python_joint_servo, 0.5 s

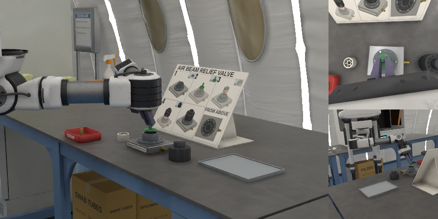R joints 23 90 -88 112 -116 74 59, 729 312 100, 45 29 -85, 54 -84 0, 10. Torso joints 643. Base. Camera 231 -1321 464, 31 93 -18, 95 -32 0
arm.servo_j([0.407, 1.573, -1.530, 1.950, -2.026, 1.300, 1.033])
arm.gripper.move(0.010)
torso.move(0.643)
base.move(0.000, 0.000, 0.000)

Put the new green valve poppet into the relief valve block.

arm.servo_j([0.408, 1.556, -1.553, 1.950, -2.053, 1.286, 1.040])
arm.gripper.move(0.000)
